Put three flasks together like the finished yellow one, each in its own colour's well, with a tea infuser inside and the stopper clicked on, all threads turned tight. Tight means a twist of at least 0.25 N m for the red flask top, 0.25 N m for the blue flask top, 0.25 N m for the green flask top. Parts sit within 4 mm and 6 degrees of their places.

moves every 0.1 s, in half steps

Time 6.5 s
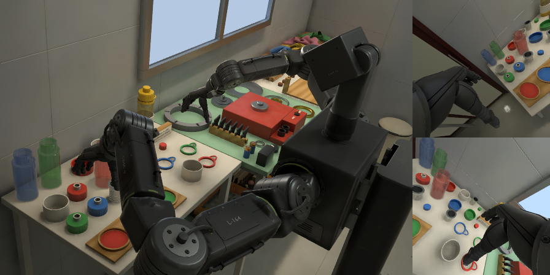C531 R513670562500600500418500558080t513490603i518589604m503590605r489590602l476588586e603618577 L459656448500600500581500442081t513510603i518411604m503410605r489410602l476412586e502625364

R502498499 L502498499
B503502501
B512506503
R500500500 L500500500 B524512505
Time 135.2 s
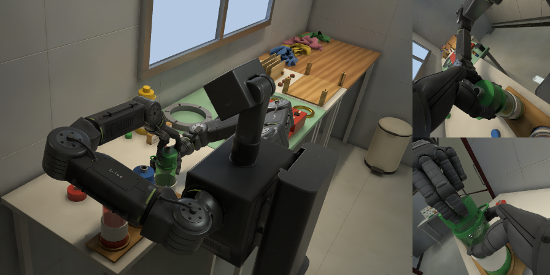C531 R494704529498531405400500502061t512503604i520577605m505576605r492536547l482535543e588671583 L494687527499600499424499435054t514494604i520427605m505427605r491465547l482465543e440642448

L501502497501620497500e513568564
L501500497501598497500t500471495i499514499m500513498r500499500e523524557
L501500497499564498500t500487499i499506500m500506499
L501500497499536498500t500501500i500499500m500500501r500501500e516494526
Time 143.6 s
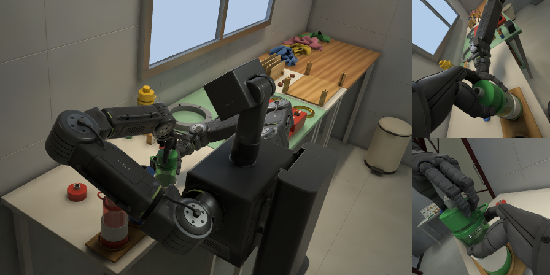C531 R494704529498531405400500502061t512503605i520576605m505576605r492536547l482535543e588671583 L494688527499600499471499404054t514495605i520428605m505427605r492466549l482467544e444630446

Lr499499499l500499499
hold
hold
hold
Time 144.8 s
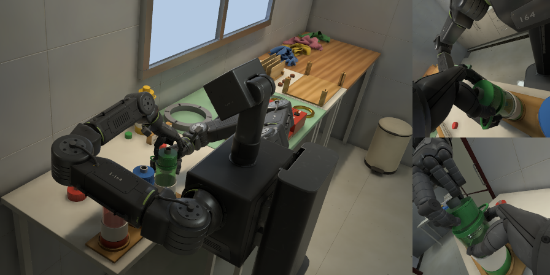C531 R494704529498531405400500502061t512503605i520576605m505576605r492536547l482535543e588671583 L494688527500600500404500474054t514495605i520428605m505427605r491465547l482465543e441651455

L501500497500544500500t500498500i500501500m500501500e517488529
L501500497500520500500t500501500i500499500m500499500
L501500497500506500500t500501500i500498500m500498500e504490505
Rt500532495 L501500497500490500500t499501500i500498500m500498500e499488494
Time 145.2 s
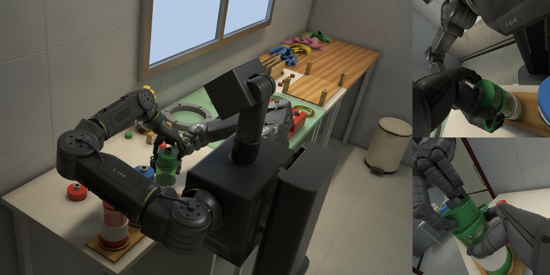C531 R494704529499531405400500501061t512503604i520576606m505576605r492536547l482535543e588671583 L494689527500600500401500486059t515497605i520426605m505425605r491465547l482465543e443649458

L501498497500466500500t499502500i500498500m500498500e492480477
L500500496500436500500t499505500i500495500m500495500r500501502l500501502
L500498496500404500500t499504500m500497500r500501504l500501503e488434439
L500498496500382500500t499502500i500498500m500498500r500501503l501502503
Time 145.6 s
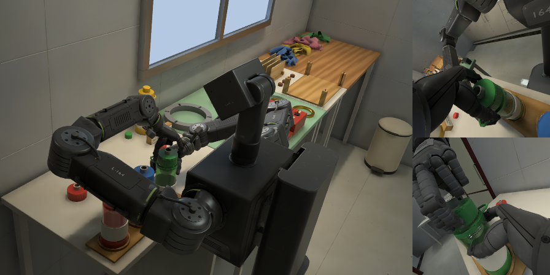C531 R494704529499531405400500501061t512503604i520576606m505576605r492536547l482535543e588671583 L494689527499600499415499447068t513502605i520421605m505421605r491466550l482466545e441643452

L501496497502372499500r500501505l501501504
L503496497504372498500t499499500e580328469
L503496497504378498500r500500503l500500503
L502498495502384499500
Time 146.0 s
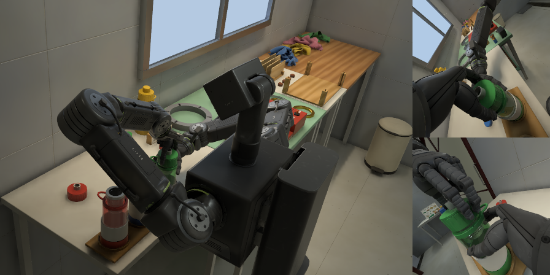C531 R494704529499531405400500501061t511503604i520576606m505576605r492536547l482535543e588671583 L494689527500600500475500403067t513501605i520421605m505421605r492466555l482467549e452616445

L500498496500380500500r500500501e621402527
L499498498500372500500
L498498501503366501500e556492558
L498498501503364503500e527526576
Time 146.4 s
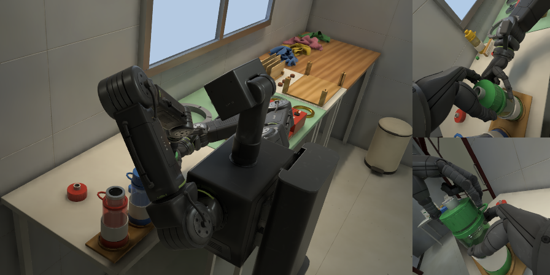C531 R494704529499531405400500501061t511503604i520576606m505576605r492536547l482535543e588671583 L494689527501600499549499413067t513501605i520421605m505421605r492466555l482467550e471602451

L502498499503362501500e499560590
L501498497501366502500e510560592
L502498495500384500500e540532574
L504498494498408501500t500498500i500502500m500502500e564502550
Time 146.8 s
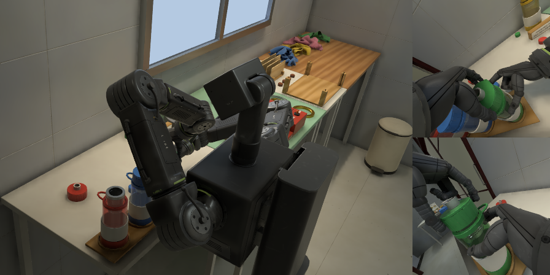C531 R494704529499531405400500501061t511503604i520576606m505576605r492536547l482535543e588671583 L494689527501600501596500470067t512501605i520421605m505421605r492466555l482467550e473610465

L506498495498444501500t500492500i500507500m500508500
Lt500488500i500512500m500512500
Rt502532495 L501500497500496500500t500498500i499500500m500501500
L498500496500506500500t501488500i499502500m500503499r500500499l500500499
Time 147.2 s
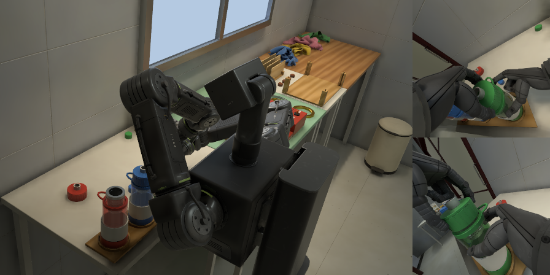C531 R494704529499531405400500501061t511503604i520576606m505576605r492536547l482535543e588671583 L494689527500600500599500487058t512497604i520426606m505426605r492466555l482467550e480609468

L500500496500524500500t502476498i499508500m500509498r500500497l500500498e479504492
L501500497500546500500t502470496i499513500m500514498l501500498e457512482
L501500497500578500500i499513500m500514498l501499498e420528468
L499500498500606500500t501469494i499516498m500517497r500500498l501499498e397538451
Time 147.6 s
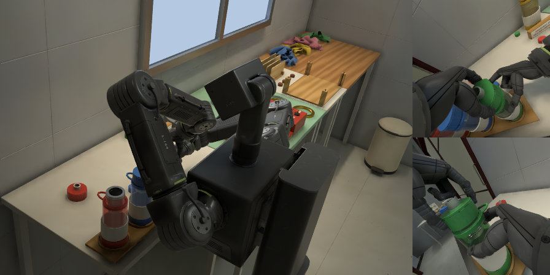C531 R494704529498531405400500502061t512503604i520576606m505576605r492536547l482535543e588671583 L494689527500600500590500456055t513494605i520427606m505427605r492466552l482466547e473611465

L498500496500624500500r500500498e395536435
L498500496500630500500r500500498l500500498
L500500496500632500500t501468494i499514499r500500498l500500498e409542422
L501500497502632499500
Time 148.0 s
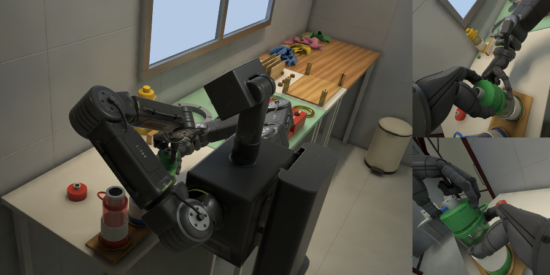C531 R494704529498531405400500502061t512503604i520576606m505576605r492536547l482535543e588671583 L494689527500600499533499406055t513495605i520428605m505427605r492466550l482466545e456617454

L501500497502632499500t500468494r500499498l500500498
L498500496502632499500
L497500499502632499500
L498500501501630497500
